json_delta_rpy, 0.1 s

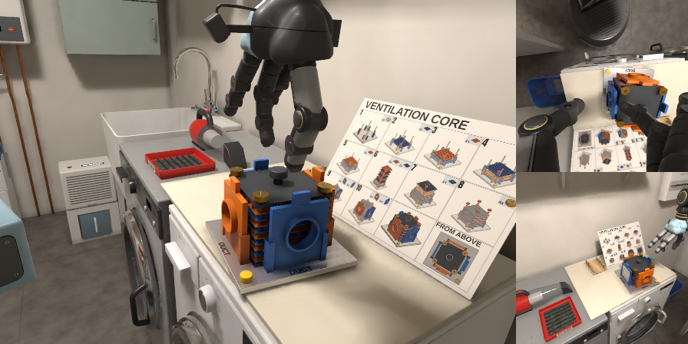R 443 -260 280, 4 7 -100, 46 89 8, 60, tips 0 -43 176, 30 124 157, 0 40 178, -30 124 157. Base. Camera 91 -519 402, 71 60 -36, 65 -76 3

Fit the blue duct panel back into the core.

{"arm": {"position": {"x": -8.0, "y": -2.0, "z": 2.2}}}
